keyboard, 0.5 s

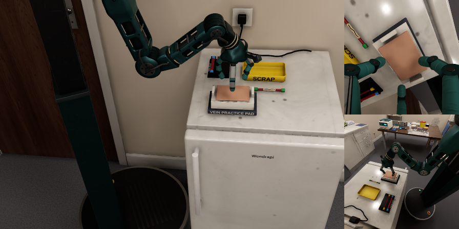R 155 873 1177, 0 100 0, -94 0 -35, 75, tips 0 -45 152, 40 23 152, -40 23 153. Base. Camera 987, -5 66 75, 100 7 0

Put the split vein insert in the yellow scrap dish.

> d18 w8 x20 thumb 0 10 0 index -9 -5 0 middle 9 -6 -1
